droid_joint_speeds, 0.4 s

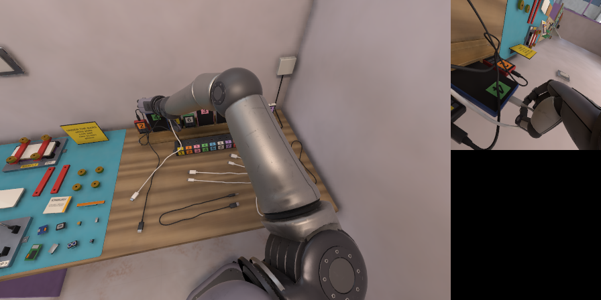R joints 116 15 20 70 -27 17 -77, 742 -145 1035, 81 -38 -45, 43 90 0, 0, tips 14 30 88, 17 41 90, 6 38 53, -8 35 48. Torso joints 817. Base. Head -35 52. Camera 109 -44 1483, 50 -36 -79, -58 -81 0

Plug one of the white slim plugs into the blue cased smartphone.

[-0.03, 0.01, 0.02, -0.05, -0.04, -0.02, 0.01, 1.00, 0.001, 0.006, -0.005, 0.000, -0.005, -0.006, 0.000, 0.000, 0.000, 0.000, 0.000, 0.000, 0.001, 0.000, 0.000, 0.000, 0.00, 0.00]
